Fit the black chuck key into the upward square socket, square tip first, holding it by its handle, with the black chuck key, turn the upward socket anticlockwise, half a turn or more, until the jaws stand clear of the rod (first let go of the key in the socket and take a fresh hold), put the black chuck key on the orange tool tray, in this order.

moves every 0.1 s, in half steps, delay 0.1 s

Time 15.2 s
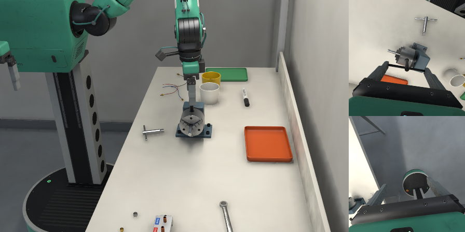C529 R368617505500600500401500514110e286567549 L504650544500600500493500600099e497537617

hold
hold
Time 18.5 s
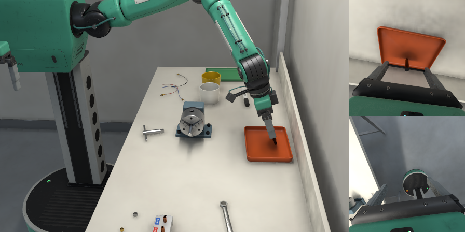C529 R368617505500600500401500514110e286567549 L567676530530595497510500599099e515572604

L462530507503500525500
L469538507503500526500
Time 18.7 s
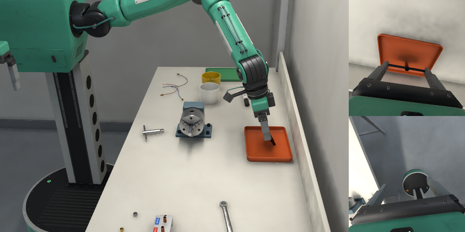C529 R368617505500600500401500514110e286567549 L563678531522597497510500599100e516574605

L479538506503500525500
L484536504501500521500
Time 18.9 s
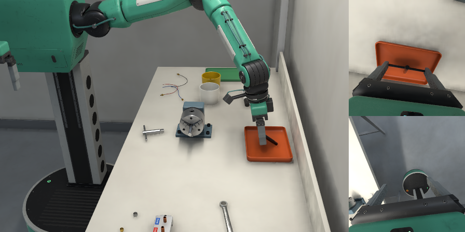C529 R368617505500600500401500514110e286567549 L560683531513599499510500599100e518579605

L486530503501500519500
L491518503500500513500
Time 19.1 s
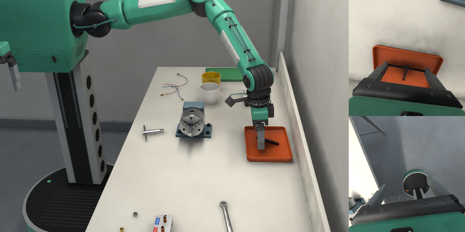C529 R368618505500600500401500514110e286567549 L558687531505600500510500599100e519585606

L495508504500500506500
hold
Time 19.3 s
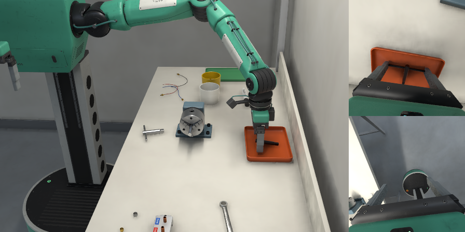C529 R368617505500600500401500514110e286567549 L558689531500600500510500599100e520590606

hold
hold
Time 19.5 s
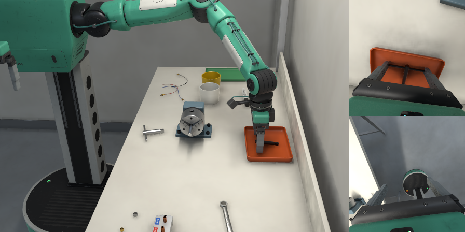C529 R368617505500600500401500514110e286567549 L558689531500600500510500599099e520590606

hold
hold
L497494503
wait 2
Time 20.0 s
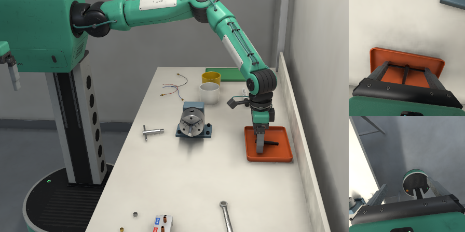C529 R368617505500600500401500514110e286567549 L558689531500600500510500599099e520590606

hold
L497496503500500500511
hold
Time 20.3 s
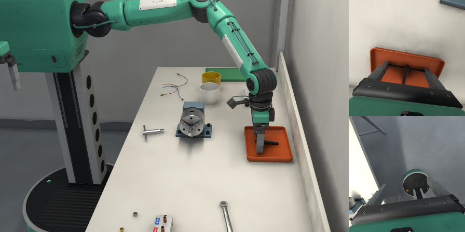C529 R368617505500600500401500514110e286567549 L558689531500600500510500599099e520590606

hold
hold
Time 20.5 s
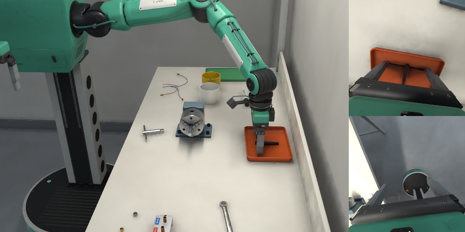C529 R368617505500600500401500514110e286567549 L558689531500600500510500599110e520590606

L500488504
L500474504
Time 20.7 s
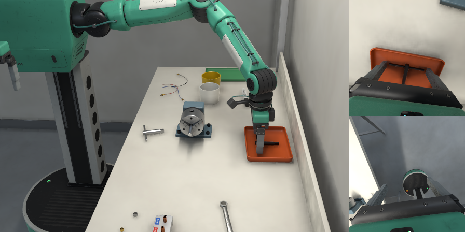C529 R368617505500600500401500514110e286567549 L558689531500600500510500599110e520590606

L497448503
L495422504
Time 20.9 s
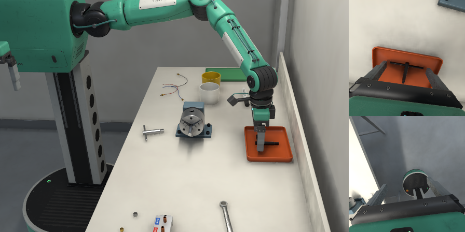C529 R368617505500600500401500514110e286567549 L558684531500600500510500599110e519586606

L495408504e488444502
L498416505e488454502
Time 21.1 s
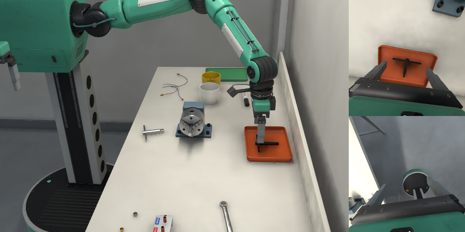C529 R368617505500600500401500514110e286567549 L558676531500600500510500600110e519582607

L499440503
L499474503
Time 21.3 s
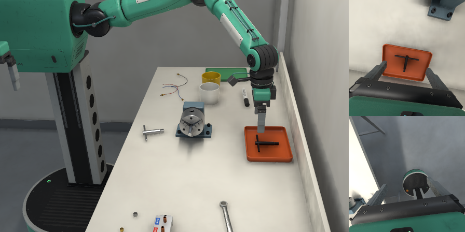C529 R368617505500600500401500514110e286567549 L558668532500600500510500599110e517576607

hold
hold
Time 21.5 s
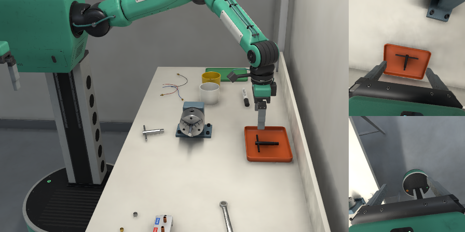C529 R368617505500600500401500514110e286567549 L558667532500600500510500599110e517574608

hold
hold
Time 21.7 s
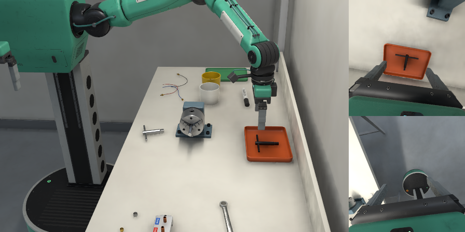C529 R368617505500600500401500514110e286567549 L558667531500600500510500599110e517574608

hold
L497496503
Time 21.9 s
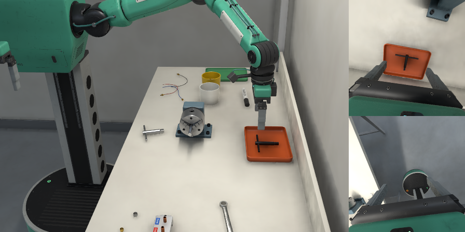C529 R368617505500600500401500514110e286567549 L558667532500600500510500599110e517574608

hold
hold
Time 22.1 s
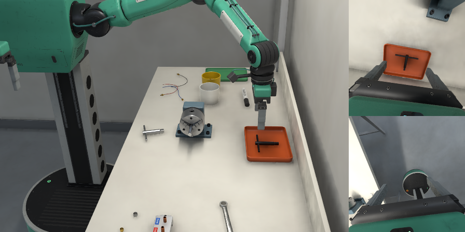C529 R368617505500600500401500514110e286567549 L558667532500600500510500599110e517574608

hold
hold
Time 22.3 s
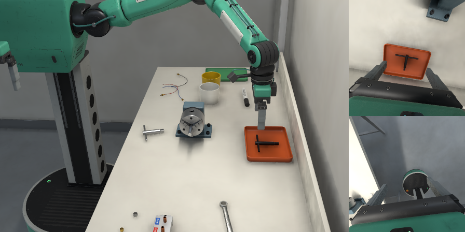C529 R368617505500600500401500514110e286567549 L558667532500600500510500599110e517574608

hold
hold
